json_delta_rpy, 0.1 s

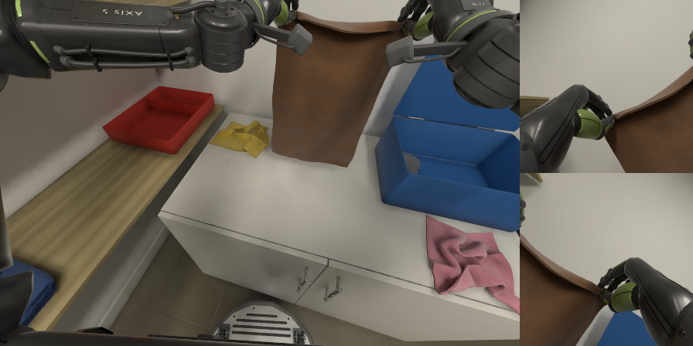R 557 -250 483, 87 -6 -50, 50 -3 87, 0, tips 15 46 122, 26 56 126, 4 57 126, -12 51 122, -28 52 110. L 605 -34 489, 80 -35 -49, -45 20 -87, 0, tips 20 -46 121, 20 -63 126, 4 -54 124, -12 -52 121, -28 -54 109. Base. Head 3 49. Camera 101 2 574, 66 3 -75, 5 -100 0

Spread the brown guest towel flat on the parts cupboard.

{"right": {"position": {"x": 4.0, "y": 10.4, "z": 0.4}, "rotation": {"roll": 0.0, "pitch": -0.2, "yaw": 1.0}}, "left": {"position": {"x": 0.5, "y": 11.0, "z": 0.0}, "rotation": {"roll": 0.0, "pitch": 0.0, "yaw": 1.0}}, "base": {"forward": 0.0, "left": 0.0, "turn_left": -1.0}}
